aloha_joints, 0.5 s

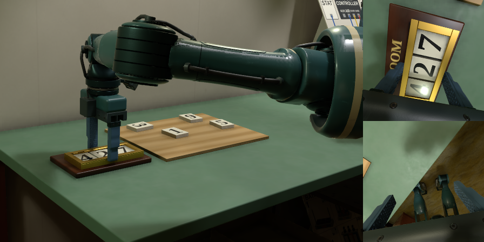R joints 132 10 -100 77 -50 97 -114, 416 4 280, 0 0 -100, 0 -100 0, 110. L joints 66 111 -74 94 98 -83 -67, 245 631 33, 0 0 -100, -77 -64 0, 72. Torso joints 260. Base. Camera -773 468 385, 96 0 -27, 1 -100 5
[1.146, 1.938, -1.296, 1.635, 1.708, -1.442, -1.174, 0.65, 2.295, 0.167, -1.744, 1.342, -0.868, 1.699, -1.984, 1.00, 0.260, 0.000, 0.000, 0.000]

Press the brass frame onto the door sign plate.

[1.136, 1.927, -1.333, 1.625, 1.709, -1.399, -1.178, 0.53, 2.294, 0.158, -1.745, 1.331, -0.868, 1.702, -1.986, 1.00, 0.259, 0.000, 0.000, 0.000]
